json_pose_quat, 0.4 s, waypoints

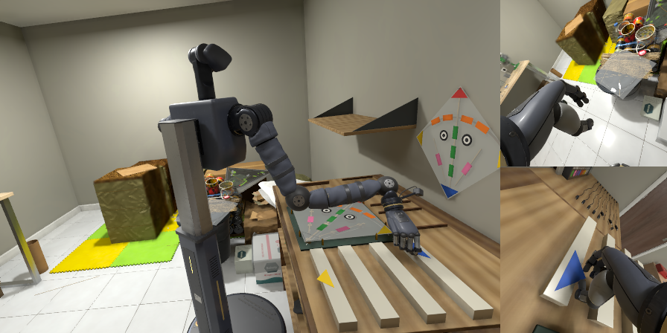R 201 -708 878, -4 -3 -100, -76 -65 4, 8, tips 18 30 107, 18 63 108, 7 43 74, -10 40 65, -21 39 59. L 400 438 1064, 0 0 -100, 0 -100 0, 33, tips 15 -23 125, 24 -71 126, 6 -71 125, -10 -40 66, -21 -39 59. Base. Camera -640 -823 1427, 71 65 -27, 65 -76 -11
{"right": {"position": [0.201, -0.708, 0.878], "rotation": [0.020, 0.909, -0.416, -0.011], "gripper": 0.008, "thumb": [0.018, 0.030, 0.107], "index": [0.018, 0.063, 0.108], "middle": [0.007, 0.043, 0.074], "ring": [-0.010, 0.040, 0.065], "little": [-0.021, 0.039, 0.059]}, "left": {"position": [0.400, 0.438, 1.064], "rotation": [0.001, -1.000, -0.001, 0.000], "gripper": 0.033, "thumb": [0.015, -0.023, 0.125], "index": [0.024, -0.071, 0.126], "middle": [0.006, -0.071, 0.125], "ring": [-0.010, -0.040, 0.066], "little": [-0.021, -0.039, 0.059]}, "base": [0.000, 0.000, 0.000]}

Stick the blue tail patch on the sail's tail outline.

{"right": {"position": [0.201, -0.707, 0.879], "rotation": [0.022, 0.909, -0.416, -0.009], "gripper": 0.009, "thumb": [0.018, 0.030, 0.106], "index": [0.017, 0.066, 0.107], "ring": [-0.010, 0.040, 0.066]}, "left": {"position": [0.400, 0.439, 1.064], "rotation": [0.001, -1.000, -0.001, -0.001], "index": [0.024, -0.070, 0.126], "middle": [0.006, -0.070, 0.125]}}
